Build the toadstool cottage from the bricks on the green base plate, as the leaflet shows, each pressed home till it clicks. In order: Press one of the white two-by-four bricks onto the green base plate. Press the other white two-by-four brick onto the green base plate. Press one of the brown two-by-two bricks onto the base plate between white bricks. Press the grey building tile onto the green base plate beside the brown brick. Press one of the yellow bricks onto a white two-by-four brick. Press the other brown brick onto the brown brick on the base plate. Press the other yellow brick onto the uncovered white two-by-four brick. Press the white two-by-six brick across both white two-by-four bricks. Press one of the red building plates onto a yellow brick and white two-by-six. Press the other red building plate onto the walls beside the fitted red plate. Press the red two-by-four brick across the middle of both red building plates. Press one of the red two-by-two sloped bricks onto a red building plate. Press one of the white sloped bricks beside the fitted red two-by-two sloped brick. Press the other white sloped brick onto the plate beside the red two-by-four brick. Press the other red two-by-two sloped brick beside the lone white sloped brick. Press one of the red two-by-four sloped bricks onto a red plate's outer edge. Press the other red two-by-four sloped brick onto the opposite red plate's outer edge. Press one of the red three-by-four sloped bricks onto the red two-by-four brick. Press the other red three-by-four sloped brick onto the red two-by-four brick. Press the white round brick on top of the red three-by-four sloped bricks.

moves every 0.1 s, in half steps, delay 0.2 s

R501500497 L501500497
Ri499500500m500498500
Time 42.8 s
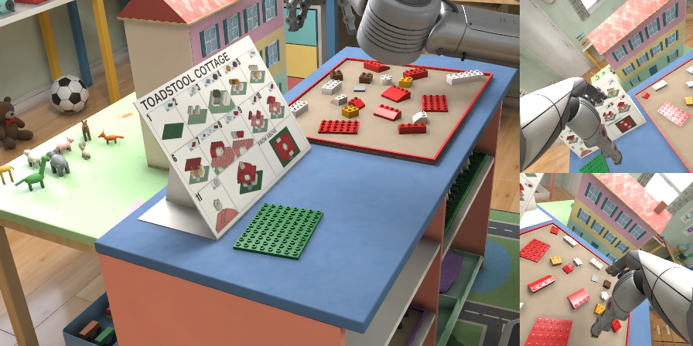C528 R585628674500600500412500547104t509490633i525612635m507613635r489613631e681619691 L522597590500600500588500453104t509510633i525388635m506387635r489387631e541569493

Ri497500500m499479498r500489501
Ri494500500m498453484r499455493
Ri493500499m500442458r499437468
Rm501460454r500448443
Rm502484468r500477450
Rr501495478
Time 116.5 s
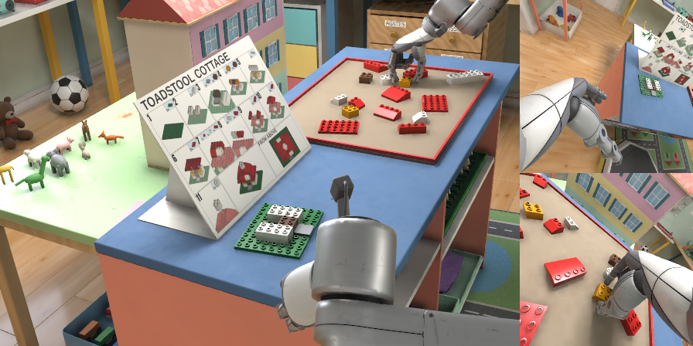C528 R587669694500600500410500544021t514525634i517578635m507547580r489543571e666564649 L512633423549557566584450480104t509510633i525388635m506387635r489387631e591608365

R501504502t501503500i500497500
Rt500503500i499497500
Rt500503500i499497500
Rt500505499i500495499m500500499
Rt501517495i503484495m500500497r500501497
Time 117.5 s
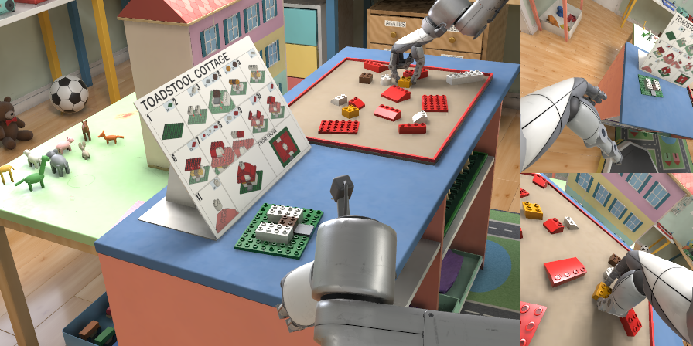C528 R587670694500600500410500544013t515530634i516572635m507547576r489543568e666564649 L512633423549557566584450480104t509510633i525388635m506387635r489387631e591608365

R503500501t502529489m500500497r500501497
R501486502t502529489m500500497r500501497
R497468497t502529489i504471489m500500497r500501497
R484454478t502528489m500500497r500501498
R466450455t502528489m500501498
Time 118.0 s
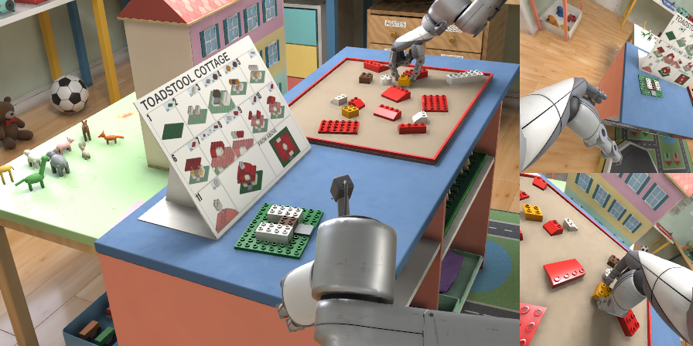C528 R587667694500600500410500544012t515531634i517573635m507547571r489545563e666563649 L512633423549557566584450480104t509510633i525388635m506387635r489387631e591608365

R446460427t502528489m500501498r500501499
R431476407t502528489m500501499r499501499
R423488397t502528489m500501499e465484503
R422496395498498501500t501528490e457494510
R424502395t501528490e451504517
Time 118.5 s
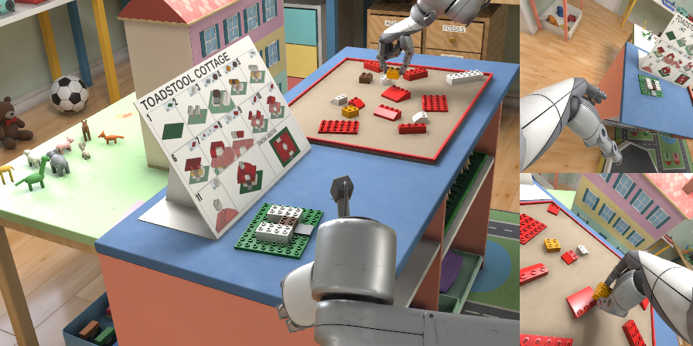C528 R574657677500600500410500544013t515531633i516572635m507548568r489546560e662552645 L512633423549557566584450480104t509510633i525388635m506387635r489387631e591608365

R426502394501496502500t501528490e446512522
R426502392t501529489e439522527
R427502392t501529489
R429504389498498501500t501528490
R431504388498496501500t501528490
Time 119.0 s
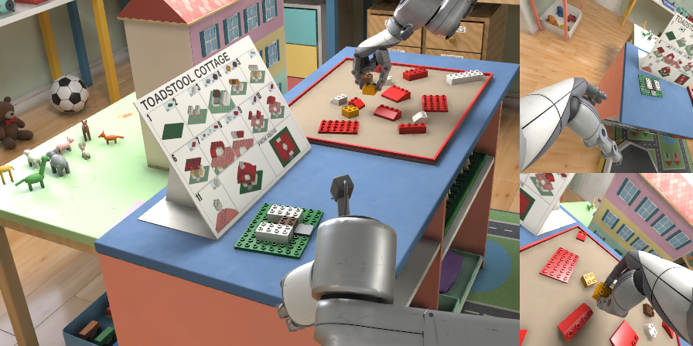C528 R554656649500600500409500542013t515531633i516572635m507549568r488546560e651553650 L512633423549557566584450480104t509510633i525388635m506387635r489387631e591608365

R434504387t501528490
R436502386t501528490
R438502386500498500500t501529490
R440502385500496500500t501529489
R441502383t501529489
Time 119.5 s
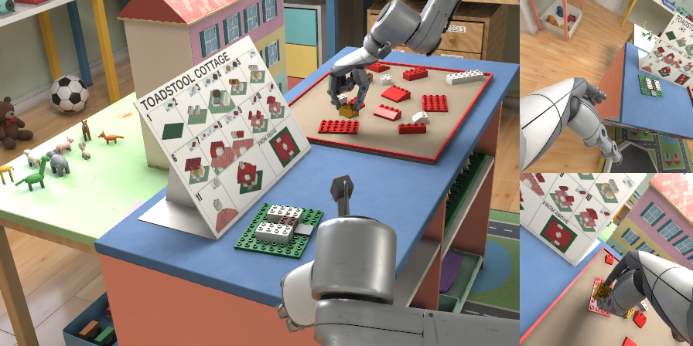C528 R536656619500600500409500541014t515531634i516572635m507549568r488546560e629565656 L512633423549557566584450480104t509510633i525388635m506387635r489387631e591608365

R445502381t500529489e359560476
R447502381501498502500t500529489e356554462
R449502380501496502500t500529490e357550447
R450502378t500529490e360546435
R452502377498498501500t500529489e366542423
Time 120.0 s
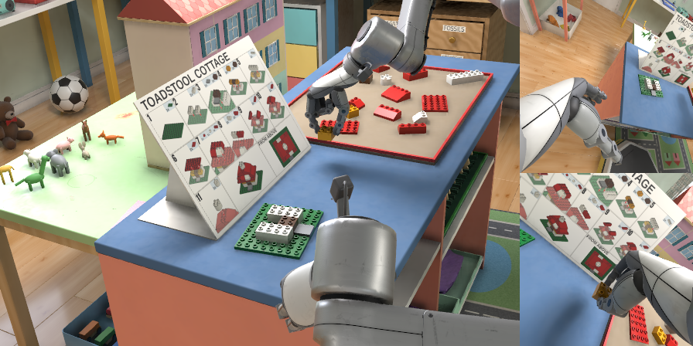C528 R521656588500600500408500539013t515531634i516572635m507549568r488546560e597579653 L512633423549557566584450480104t509510633i525388635m506387635r489387631e591608365

R456500376t500529489e373534412
R456502377500498500500t500529489
R458502377t500529489
R460506381t500529489
R465508391499498503500t500528489e421522396
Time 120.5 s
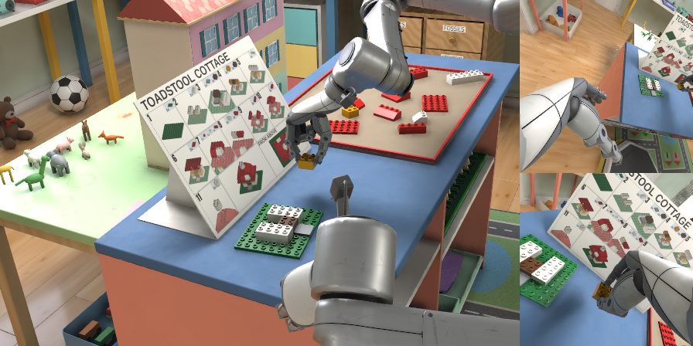C528 R509656555501600500407500537013t515531634i516572635m507549568r488546560e565589633 L512633423549557566584450480104t509510633i525388635m506387635r489387631e591608365

R471510408t499528489e437516407
R480514435t499528490
R487518456t499528490
R493518479t499528490
R498518494t499528490
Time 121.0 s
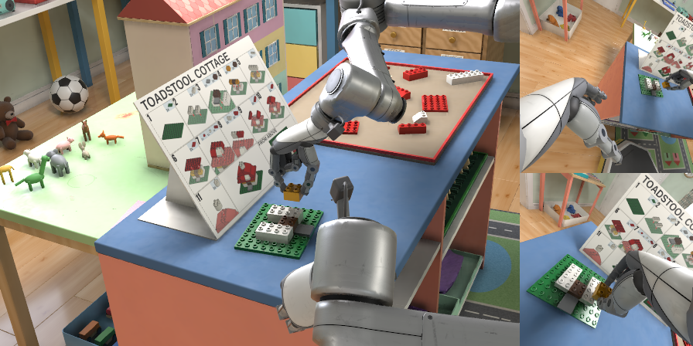C528 R501659531500600500407500536013t515531634i516572635m507549568r488546560e547594610 L512633423549557566584450480104t509510633i525388635m506387635r489387631e591608364

R501512502t499528490
R503508501t499528490
Rt499529490
Rt499529490
Rt499529489
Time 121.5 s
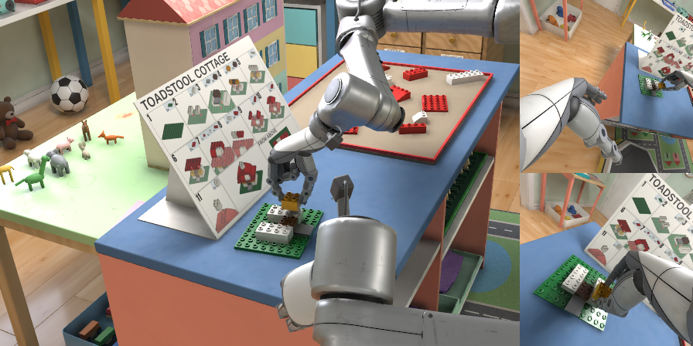C528 R500662529500600500407500536014t515531634i516572635m507549568r488546560e545597607 L512633423549557566584450480104t509510633i525388635m506387635r489387631e591608364

Rt499529489
Rt499529489
Rt498529489i505471489
R501500504t498529489
R501498504t498529489
Rt498529489
Rt498529490
Rt498529490
Rt498529489
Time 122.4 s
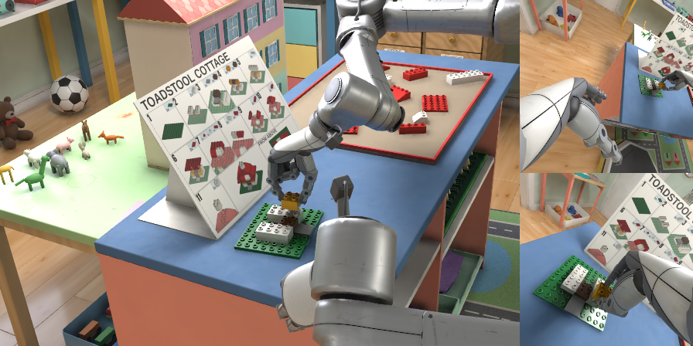C528 R500661529500600500407500536014t515531634i516572635m507549568r488546560e546597608 L512633423549557566584450480104t509510633i525388635m506387635r489387631e591608364

R503504501499498498500t498529489
R503508501499496498500t498529489
R503510501t498529489
R503510501500498500500t498529489
Rt498529489
R503504501t497529489
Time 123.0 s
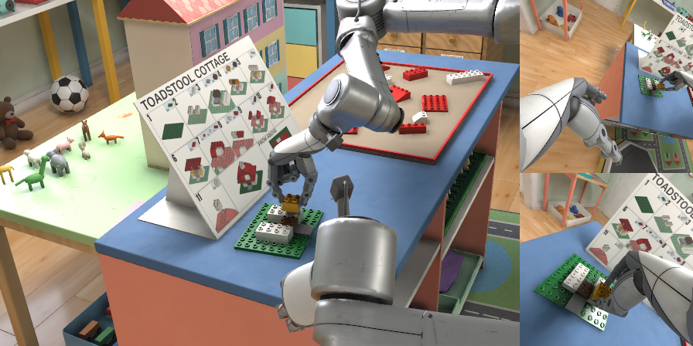C528 R500663529501600500406501534014t515531634i516572635m507549568r488546560e546598608 L512633423549557566584450480104t509510633i525388635m506387635r489387631e591608364

R503504501t497529489
Rt497529489
Rt497529489
Rt497529489
Rt497529489
R501502504t497529489
R501504504t497529489
R501506504t497529489
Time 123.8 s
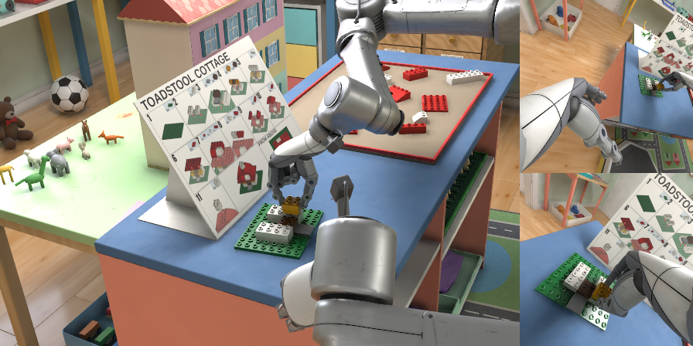C528 R500664529501600500406501534014t515531634i516572635m507549568r488546560e546598608 L512633423549557566584450480104t509510633i525388635m506387635r489387631e591608364

R501508502t497529489
R503510501t497529489
R503512501t496529489
R503516501t496528489i505470488
R501522504t496528489
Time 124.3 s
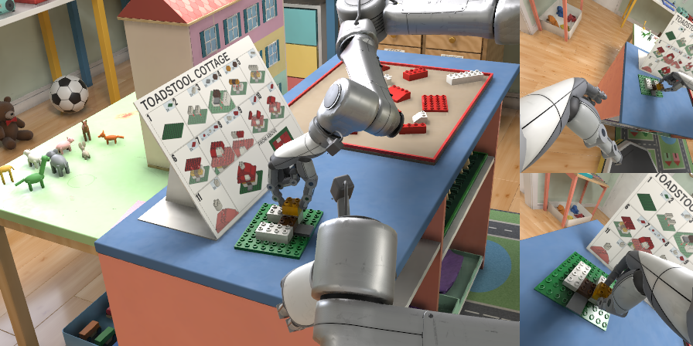C528 R500665529500600500406501534013t515531634i516572635m507549568r488546560e546599608 L512633423549557566584450480104t509510633i525388635m506387635r489387631e591608364

R501522504t496528489
Rt496529489i505471489
Rt496529489
Rt496529489
Rt496529490
R503514501t497515496i503485496
R503508501t500500501i500499500
R503504501t500499500i500501500
R503502503
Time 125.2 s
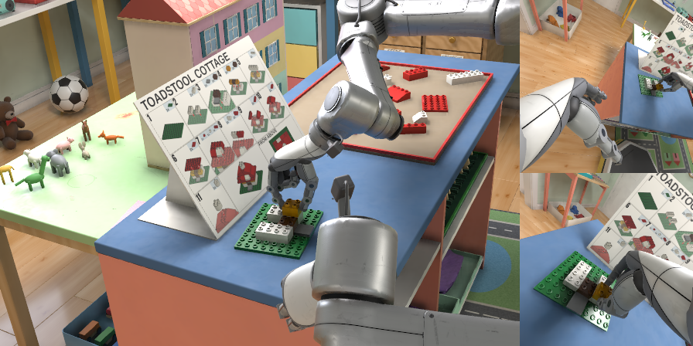C528 R500666529500600500406500534014t515530633i516572634m507549568r488546560e546600608 L512633423549557566584450480104t509510633i525388635m506387635r489387631e591608365

Rt500500499
R503500503i500501500
Rt499496500i500504500m500500501r500500501
Rt499493500i500507500m500499506r500498505
Rt499494501m500498508r501499506
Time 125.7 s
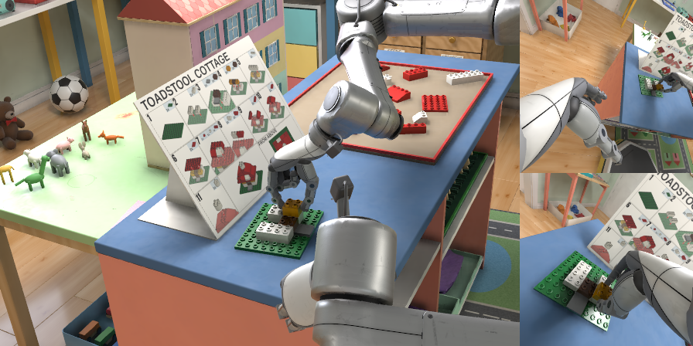C528 R500666529501600500406501534018t515528633i516574635m507549568r488546560e546600608 L512633423549557566584450480104t509510633i525388635m506387635r489387631e591608364

R503486501i500502501m500498508r501499506
R503462501t500500501m500500506r500499506
R506448519t500499500i501501500e500462506
R516452547m500500502r500499503
R526468582500506500500i500501500m500500502
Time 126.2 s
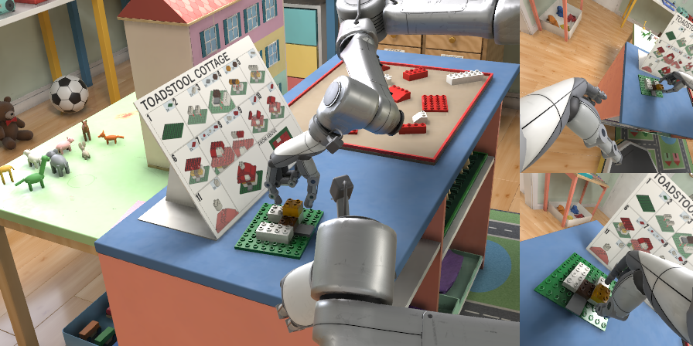C528 R500662529501600500406501534026t514521634i516580635m507546577r489544568e546598608 L512633423549557566584450480104t509510633i525388635m506387635r489387631e591608364

R535482611500516500500
R540492626500526500500e558480578
R544498629500530500500e564478576
R544500629502532499500
R545504628501534497500
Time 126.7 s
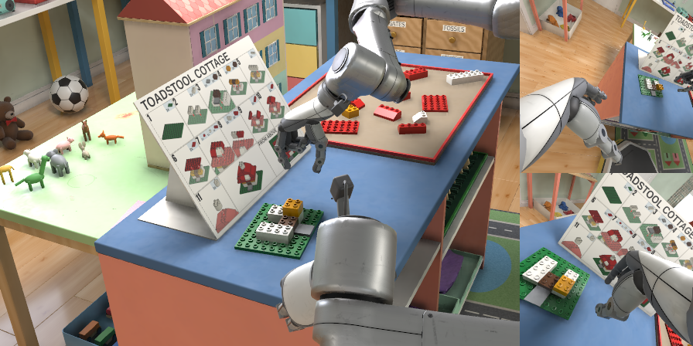C528 R507654551500600499410500543028t514520634i516582635m507547580r489543571e558591626 L512633423549557566584450480104t509510633i525388635m506387635r489387631e591608364

R547504628501536497500
R552502628500536500500
R554502628500536500500e581472546
R553504626502538499500e579468541
R552504624502540499500
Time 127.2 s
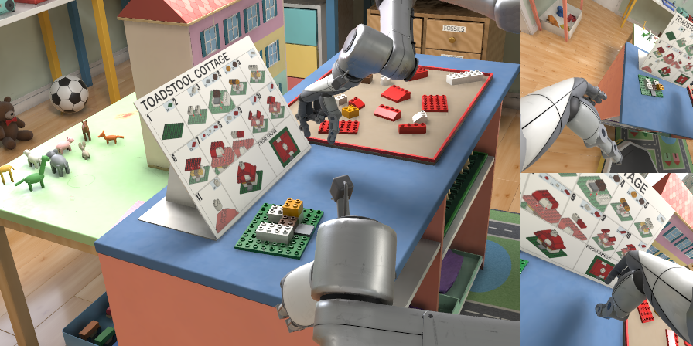C528 R518654583500600499427501568028t514520634i516582635m507547580r489543571e579585645 L512633423549557566584450480104t509510633i525388635m506387635r489387631e591608364

R555502625502540499500
R557502624502540499500
R557502624500540500500
R553502626500540500500
R553502626502540499500
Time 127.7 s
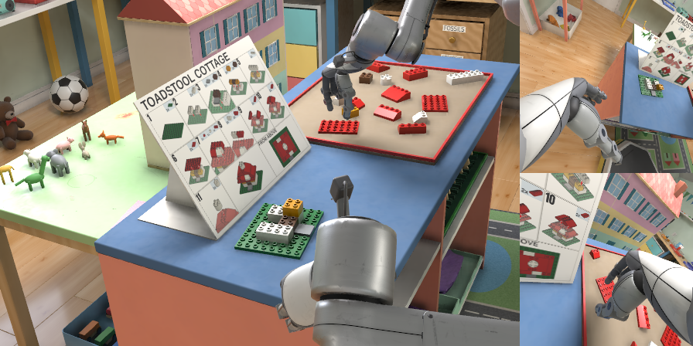C528 R532654615500600500455500589028t514520634i516582635m507547580r489543571e604576655 L512633423549557566584450480104t509510633i525388635m506387635r489387631e591608365

R550502624502540499500
R549504625500538500500
R547502628500538500500
R545502628502538499500
R542502629502536499500
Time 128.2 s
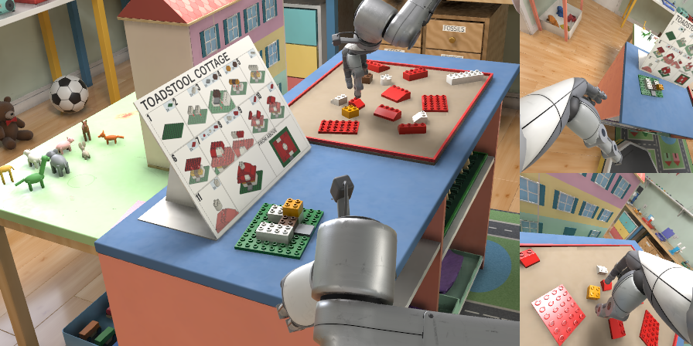C528 R545654647499600499489501599028t514520634i516582635m507547580r489543571e624567656 L512633423549557566584450480104t509510633i525388635m506387635r489387631e591608365

R538504631502534499500
R536504631502534499500
R533506630502532499500
R528510621502528499500
R525516606500524500500
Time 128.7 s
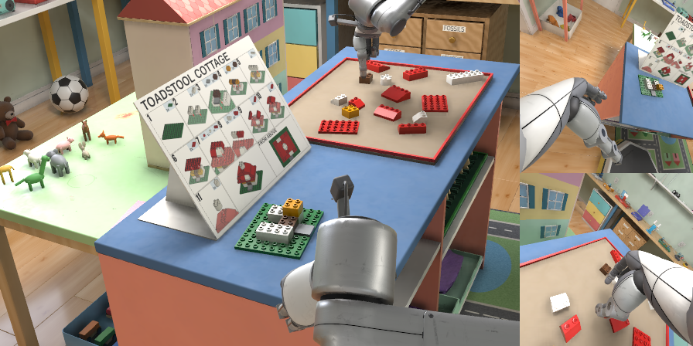C528 R555654681500600499521501598028t514520634i516582635m507547580r489543571e631564655 L512633423549557566584450480104t509510633i525388635m506387635r489387631e591608365

R517520583500518500500
R514524561502512499500
R508526535502508499500
R503526516
R501520504
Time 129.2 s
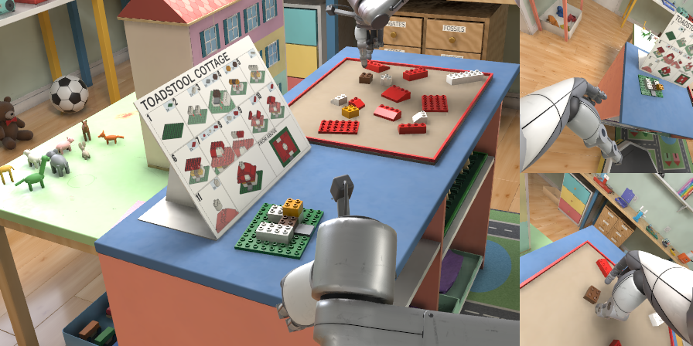C528 R561657706500600499540501592028t514520634i516582635m507547580r489543571e627567656 L512633423549557566584450480104t509510633i525388635m506387635r489387631e591608365

R500512500
R500506500
R501504502
hold
hold
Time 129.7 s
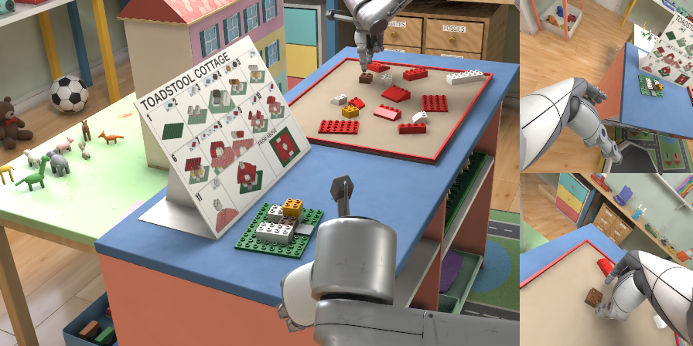C528 R561661707500600500541500591028t514520634i516582635m507547580r489543571e626568657 L512633423549557566584450480104t509510633i525388635m506387635r489387631e591608365

hold
R501504502
R501506502
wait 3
R501516502501500502500
R501532502503500501500t500502500i500498500
R501538502t501505500i500495500
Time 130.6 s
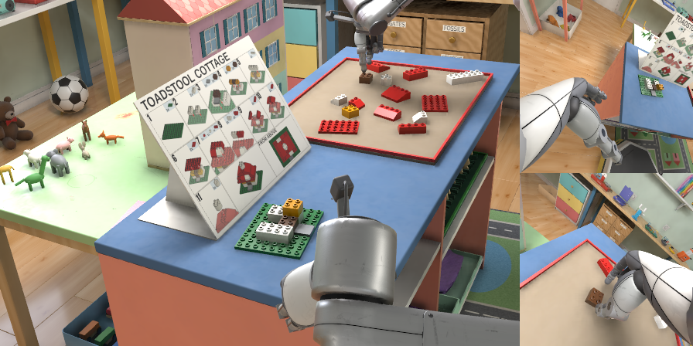C528 R561661707500600500541500591028t514520634i516582635m507547580r489543571e625568657 L512633423549557566584450480104t509510633i525388635m506387635r489387631e591608365

R501534502i500495500
R501526502t501504500i500495500
R503516501t501504500i500495500
R503510501i500495500
Rt501504500i500495500
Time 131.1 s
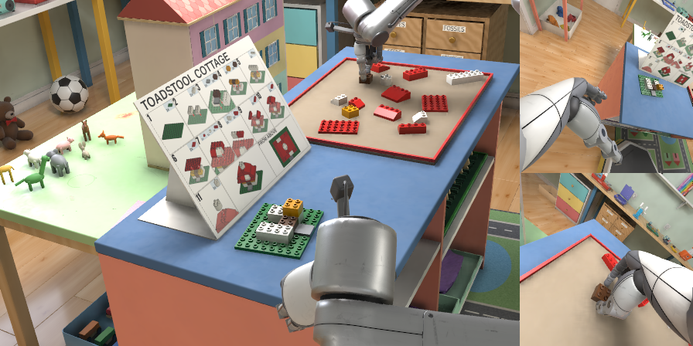C528 R561669707500600501541499591020t514525634i516576635m507547580r489543571e623571657 L512633423549557566584450480104t509510633i525388635m506387635r489387631e591608365

R501506502t501504500i500499500
R501506502t500505499i501493498m500500499
Rt501516495i502482494m500500497r500501497
Rt502527491i504472490m500500496r500500497
Rt503530490i505471489r500500497
Rt503530490i505471489m500500497r500500497
R503500501t503530490m500500497r500500497
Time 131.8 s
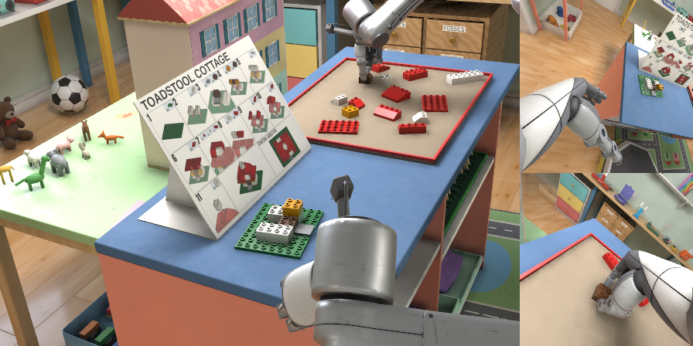C528 R561669707500600501541499591014t515529634i516571635m507547578r489544569e622572657 L512633423549557566584450480104t509510633i525388635m506387635r489387631e591608365

R503484501t503530489m500500497r500500497
R501466497t503530489m500500497r500501497
R494448477500494500500t503530489m500500497r500501497
R485440448498488501500t502529489m500500497r500501497
R475450413500482500500t502529489m500500497
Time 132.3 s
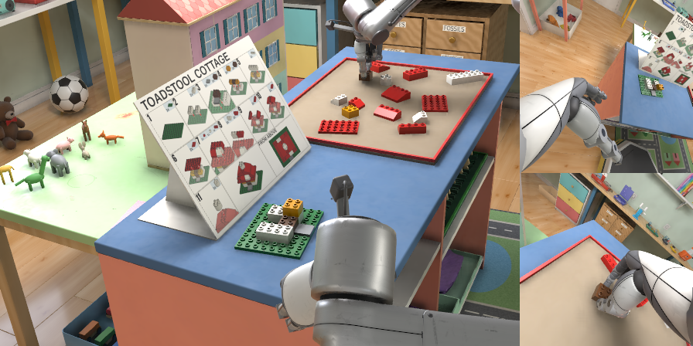C528 R561666707500600501541499591014t515529634i516571635m507547573r489544564e624570657 L512633423549557566584450480104t509510633i525388635m506387635r489387631e591608365

R466466387500476500500t502529489m500501497r500501498
R461484372497470499500t502529489
R460494368497468499500t502529489r500501499
R460500368497468499500t502529489
R459502366498468501500t502529490r500501500
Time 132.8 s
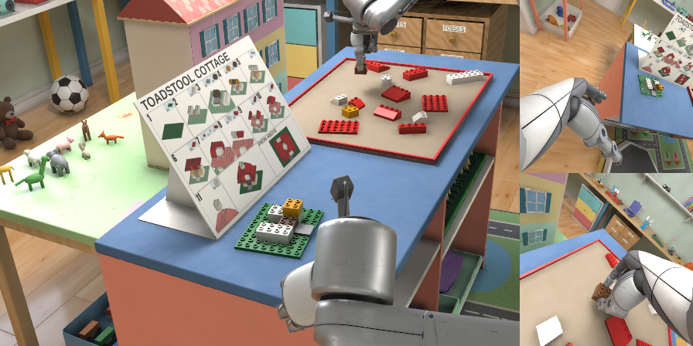C528 R554654683499600501524499597014t515530634i516571635m507548568r489546561e629565656 L512633423549557566584450480104t509510633i525388635m506387635r489387631e591608365

R459504366498466501500t502529490
R457506367498464501500t502529490
R457506367497462499500t502529489
R457504367497462499500t502529489
R458504369497462499500t502529489e413544492
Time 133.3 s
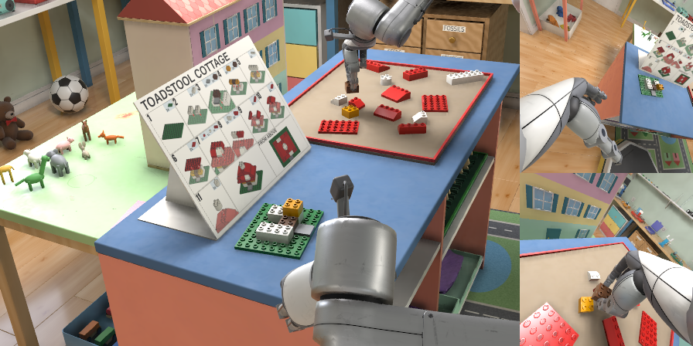C528 R543654649499600501495499600014t515529634i517571635m507548568r489547560e621569656 L512633423549557566584450480104t509510633i525388635m506387635r489387631e591608365

R456504369498462501500t502529490e404544484
R454502370498462501500t502529490e397546478
R456502369498462501500t502529489e392550467
R456502369498462501500t502529489e389550457
R456504369500462500500t502529489e388548451
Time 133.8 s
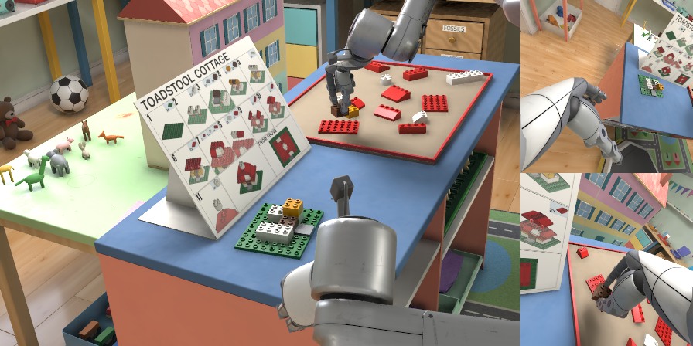C528 R531654614500600501462499592014t515530634i517571635m507548568r489547560e601580654 L512633423549557566584450480104t509510633i525388635m506387635r489387631e591608365

R454502370500462500500t502529490e390546442
R453502372498464501500t502529490e394540430
R453502372498464501500t502529489e398532425
R453502372498466501500t502529489e402528417
R453502372498466501500t502529489e409524411
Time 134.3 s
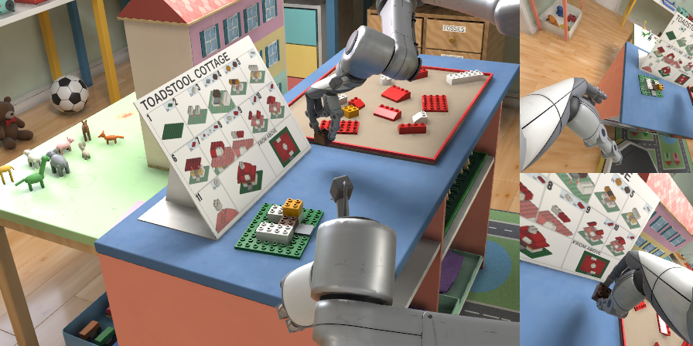C528 R519654580500600501433499574014t515530634i517571635m507548568r489547560e574591641 L512633423549557566584450480104t509510633i525388635m506387635r489387631e591608365

R453502372498468501500t502529490
R451502373498468501500t502529490
R452504377498470501500t502529489
R456504388498474501500t502529489e442508403
R464506405498480501500t502529489
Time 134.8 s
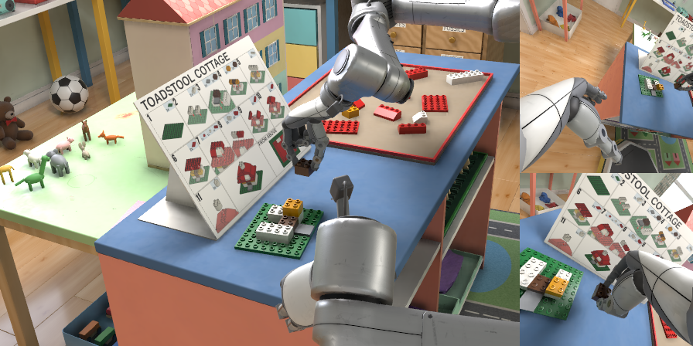C528 R506654546500600501414499551014t515530634i517571635m507548568r489547560e553597619 L512633423549557566584450480104t509510633i525388635m506387635r489387631e591608364

R473508431498486501500t502529489
R482510453497490503500t502529489
R490514476t502529490i505470488
R497516491498498501500t502529490
R500512500t502529490
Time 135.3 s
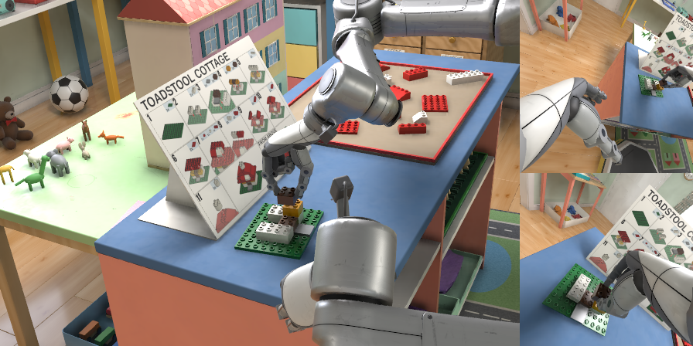C528 R497655523500600501407500536014t515530633i517571635m507548568r489547560e543599602 L512633423549557566584450480104t509510633i525388635m506387635r489387631e591608364

R501508504t502529489
R501504504t502529489
Rt502529489
Rt502529489
Rt502529490
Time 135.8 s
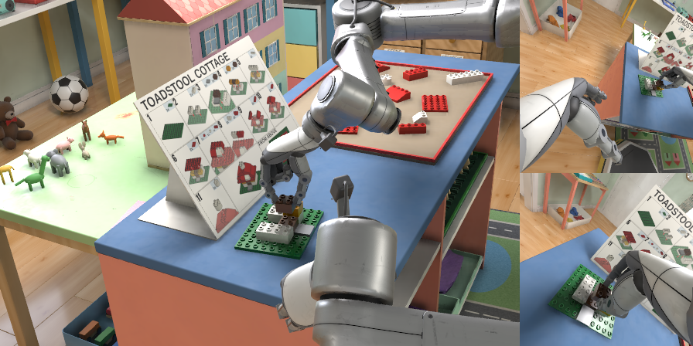C528 R496658521500600501406500535014t515530633i517571635m507548568r489547560e542601600 L512633423549557566584450480104t509510633i525388635m506387635r489387631e591608364

Rt502529490
Rt502529490
Rt502529489
R503498503t502529489i504471488
Rt502529489
Rt502529490
Rt502529490
Rt502529490
R503502501501504502500t503529490
